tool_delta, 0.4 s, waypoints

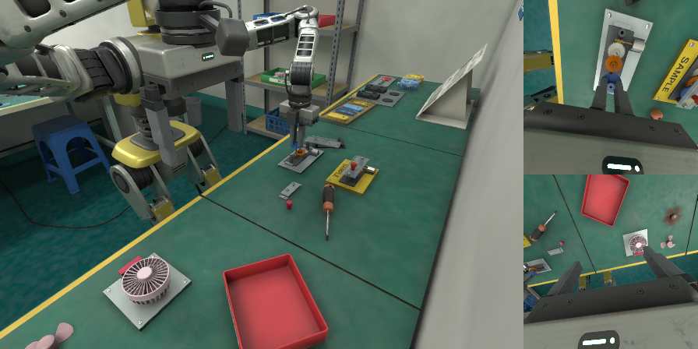R -79 171 343, 0 100 0, -61 0 -79, 110. L 107 409 783, 0 100 0, 80 0 -60, 14. Base. Camera 485, -1 56 83, 100 1 0

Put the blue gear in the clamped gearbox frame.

R500500500 L500500503500500499487
